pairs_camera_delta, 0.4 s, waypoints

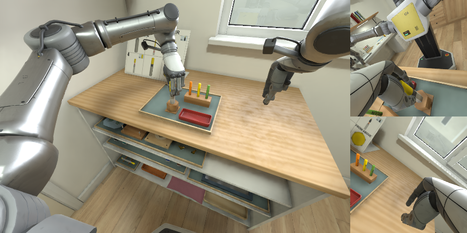R 283 -62 414, 0 74 68, 39 -62 68, 10, tips 15 31 134, 17 69 135, 7 47 80, -11 43 71. L -12 -109 572, 0 74 68, -41 -62 67, 15, tips 16 -35 134, 26 -66 135, 7 -65 135, -11 -44 71. Base. Camera 416, 0 -74 -68

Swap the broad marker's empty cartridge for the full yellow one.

R: position x=-1 y=+0 z=-1 rotation rx=+0.0 ry=+0.1 rz=-0.1 grip=+1 thumb thumb_x=+0 thumb_y=+0 thumb_z=+0 index index_x=+0 index_y=+1 index_z=+0 middle middle_x=-1 middle_y=+0 middle_z=+0 ring ring_x=+0 ring_y=+0 ring_z=+0 | L: position x=-1 y=+0 z=-1 rotation rx=+0.0 ry=-34.9 rz=-32.2 grip=-15 thumb thumb_x=+1 thumb_y=-19 thumb_z=-5 index index_x=-1 index_y=+7 index_z=-2 middle middle_x=-1 middle_y=+8 middle_z=-3 ring ring_x=+0 ring_y=+0 ring_z=-6 | base forward=+0 left=+0 turn_left=+0.0
